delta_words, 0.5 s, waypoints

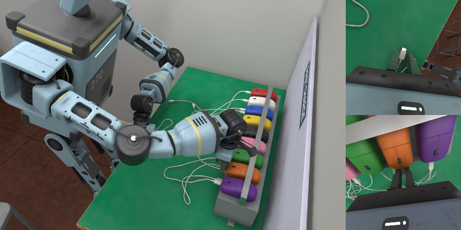R 202 792 606, 2 100 -2, -38 -1 -92, 11. L -111 897 750, -2 85 -52, -100 2 8, 22. Base. Camera 917, 2 67 74, 100 -3 0

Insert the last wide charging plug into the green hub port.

R left 3 tipright 2 close 11 L right 3 down 5 close 22 B501500500
